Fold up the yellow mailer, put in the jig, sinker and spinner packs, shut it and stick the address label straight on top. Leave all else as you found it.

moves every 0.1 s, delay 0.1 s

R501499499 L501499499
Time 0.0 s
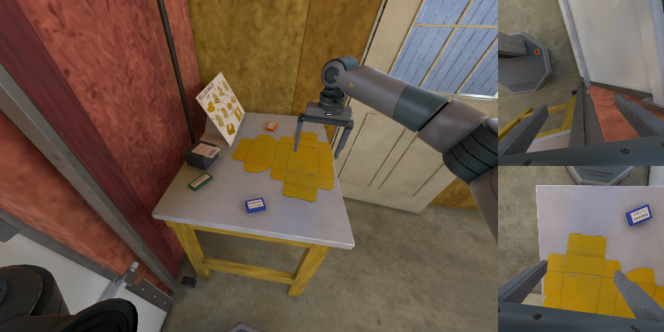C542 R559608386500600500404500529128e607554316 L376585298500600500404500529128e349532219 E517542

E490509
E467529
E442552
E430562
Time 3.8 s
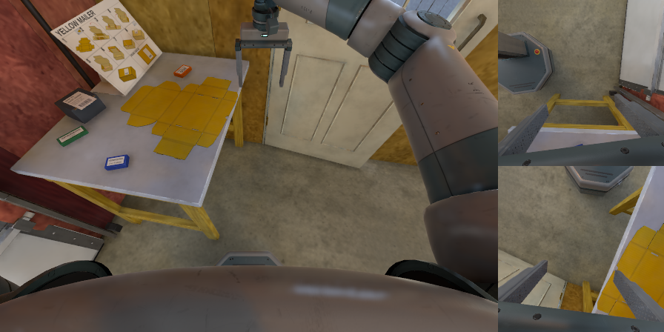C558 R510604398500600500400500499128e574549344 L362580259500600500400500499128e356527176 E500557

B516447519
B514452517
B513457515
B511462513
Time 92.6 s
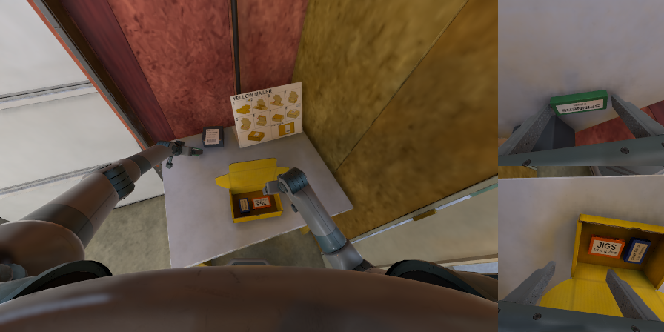C558 R534699343494594534402500482099e584659252 L414726419511581558402500520116e402623310 E500557

R561491516514500502500
R552491513512500502500
R537493509509500502500
R521496504
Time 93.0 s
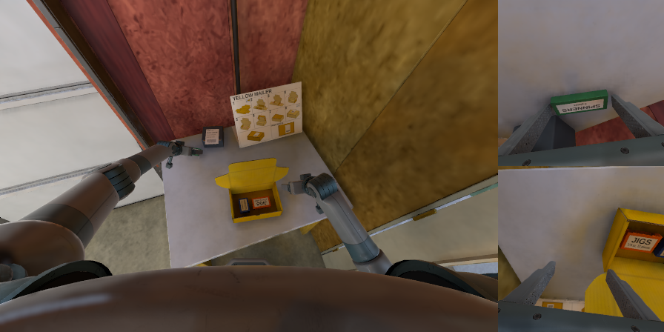C558 R554696349491587548402500482099e601654244 L414726419511581558402500520116e402623310 E500557

R509498502503500500500
R502499500
hold
hold
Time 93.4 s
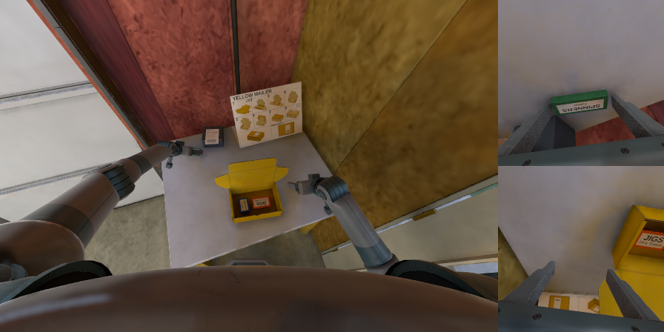C558 R560695351490585552402500482099e605653241 L414726419511581558402500520116e402623310 E500557

hold
hold
hold
L501497497
hold
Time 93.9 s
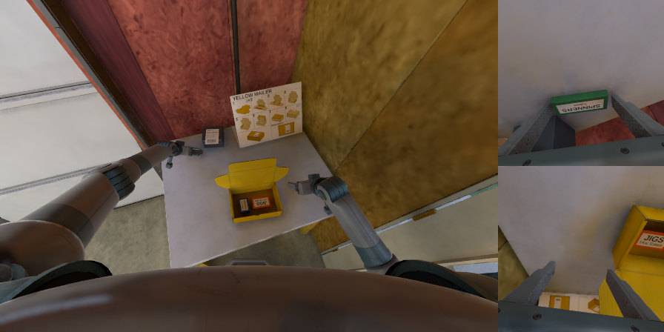C558 R560695351490585552402500482099e605653241 L414726419511581558402500520116e402623310 E500557

hold
hold
hold
L500498498500500500497
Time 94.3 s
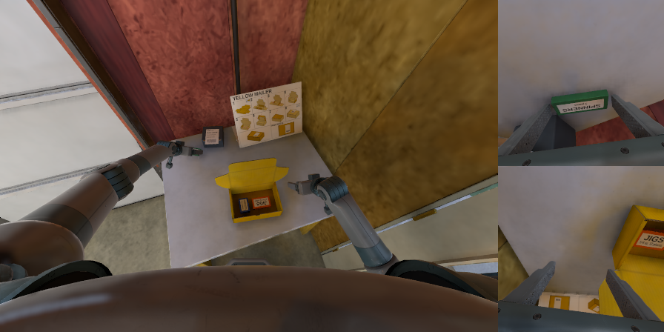C558 R560695351490585552402500482099e605653241 L414726419511581558402500520116e402623310 E500557

hold
L500498499500500500497
hold
L501498499500500500497
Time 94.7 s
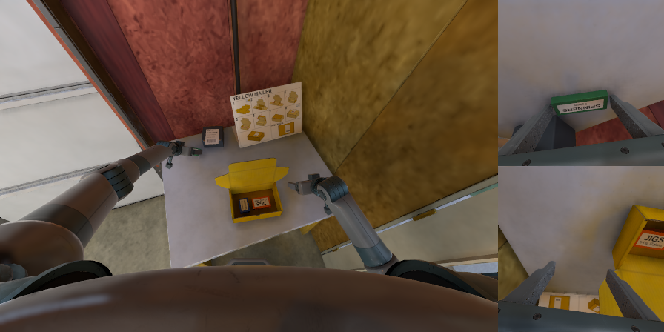C558 R560695351490585552402500482099e605653241 L414726419511581558402500520110e401623310 E500557

L501498498
L501498498500500500497
hold
L500498498500500500497
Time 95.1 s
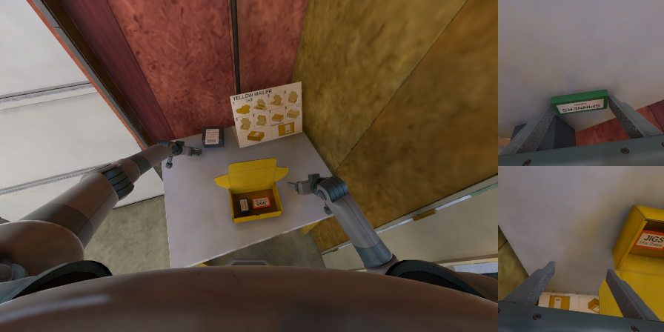C558 R560695351490585552402500482099e605653241 L414726419511581558402500520104e402623310 E500557

hold
L500498498500500500497
hold
L501491498
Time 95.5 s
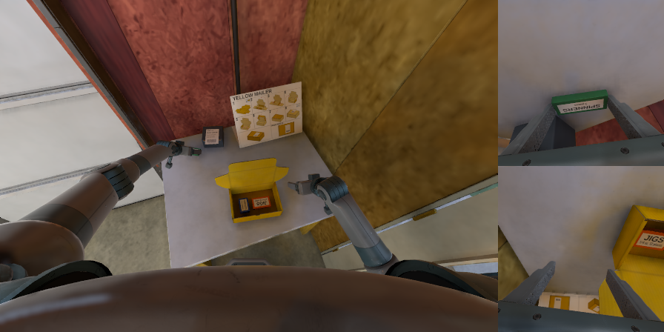C558 R560695351490585552402500482099e605653241 L414726419511581558402500520100e402623310 E500557

L501479498500500500497
L501462498
R499499498 L501445496
L504441485500499500500
